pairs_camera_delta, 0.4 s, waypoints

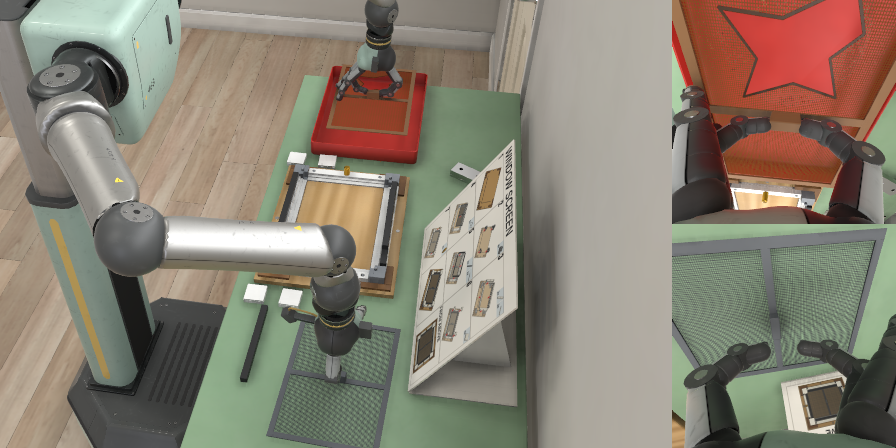R 6 239 1379, 3 62 79, 20 -77 60, 26, tips 0 -23 129, 23 103 129, 0 21 131, -23 102 129. L 91 -319 1928, -5 71 71, 99 14 -7, 26, tips 0 24 129, 23 -87 141, 0 -20 130, -23 -79 144. Base. Camera 2025, 0 -72 -69

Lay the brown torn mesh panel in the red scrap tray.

R: position x=+0 y=+0 z=+0 rotation rx=+0.1 ry=+0.0 rz=+0.0 thumb thumb_x=+0 thumb_y=+0 thumb_z=+0 index index_x=+0 index_y=+0 index_z=+0 middle middle_x=+0 middle_y=-1 middle_z=+0 ring ring_x=+0 ring_y=+0 ring_z=+1 | L: position x=+0 y=+3 z=+8 rotation rx=+0.2 ry=+0.4 rz=-0.5 grip=-15 thumb thumb_x=+0 thumb_y=-17 thumb_z=-9 index index_x=+0 index_y=-2 index_z=-1 middle middle_x=+0 middle_y=+25 middle_z=-15 ring ring_x=+0 ring_y=+1 ring_z=+0 | base forward=+0 left=+0 turn_left=+0.0
